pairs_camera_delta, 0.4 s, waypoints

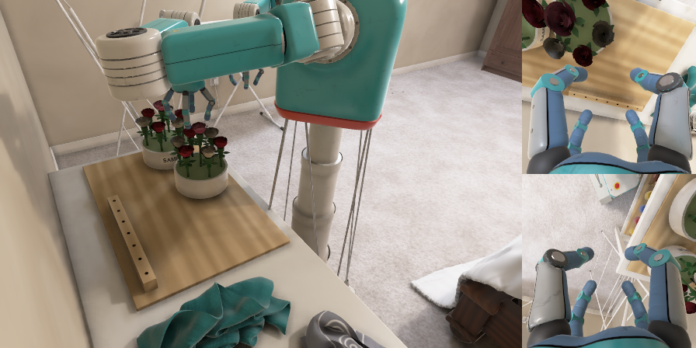R -53 -314 1226, -4 82 58, -99 3 -11, 54, tips 0 -33 123, 34 0 123, 0 34 123, -33 0 123. L -180 -147 910, -3 81 58, 100 0 6, 71, tips 0 42 123, 42 0 123, 0 -42 123, -42 0 123. Base. Camera 723, 4 -81 -58

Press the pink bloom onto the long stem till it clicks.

R: position x=+0 y=-1 z=+1 rotation rx=+0.6 ry=+0.0 rz=-0.4 grip=-1 thumb thumb_x=+0 thumb_y=+2 thumb_z=-1 index index_x=+0 index_y=+0 index_z=+0 middle middle_x=+0 middle_y=+0 middle_z=+0 ring ring_x=+0 ring_y=+0 ring_z=+0 | L: position x=+0 y=-22 z=+86 rotation rx=-0.2 ry=-0.1 rz=+0.2 grip=-10 thumb thumb_x=+0 thumb_y=-6 thumb_z=+0 index index_x=-8 index_y=+0 index_z=+0 middle middle_x=+0 middle_y=+7 middle_z=+0 ring ring_x=+8 ring_y=+0 ring_z=+0 | base forward=+0 left=+0 turn_left=+0.1
